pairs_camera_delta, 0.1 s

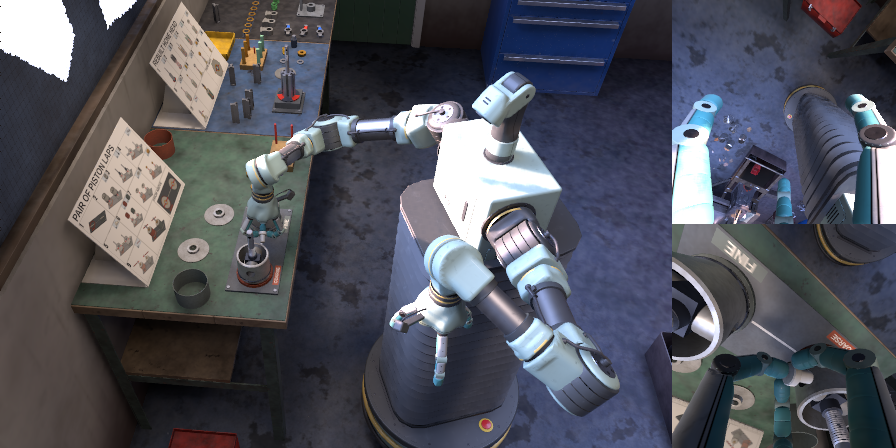R -211 29 1756, -9 70 71, 8 72 -69, 12, tips 0 -3 129, 17 8 131, -17 8 131. L 187 224 1168, -2 68 73, -87 -38 33, 142, tips 0 82 147, 71 -41 147, -71 -41 147. Base. Camera 1390, 2 -68 -73

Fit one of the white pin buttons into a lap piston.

R: position x=-13 y=+10 z=+7 rotation rx=+0.4 ry=+7.8 rz=+1.7 grip=-12 thumb thumb_x=+0 thumb_y=+1 thumb_z=-1 index index_x=-10 index_y=-2 index_z=-5 middle middle_x=+10 middle_y=-3 middle_z=-6 | L: position x=+0 y=+0 z=+0 | base forward=+0 left=+0 turn_left=+0.0
